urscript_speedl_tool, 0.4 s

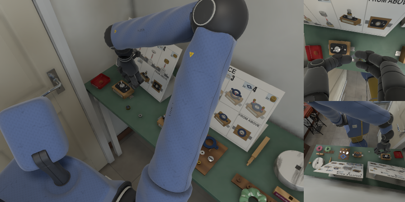R -155 800 818, -1 98 17, 71 13 -69, 7, tips 0 -17 159, 15 10 160, -15 15 161. Base. Camera 930, -5 76 65, 100 6 0

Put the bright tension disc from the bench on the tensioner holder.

speedl(in_tool([-0.025, -0.179, 0.000, -0.27, -0.22, 0.00]), a=5)
rq_move(255)
set_thumb([0.000, 0.000, 0.000])
set_index([0.000, 0.000, 0.000])
set_middle([0.000, -0.003, -0.002])
set_base([0.000, 0.000, 0.000])
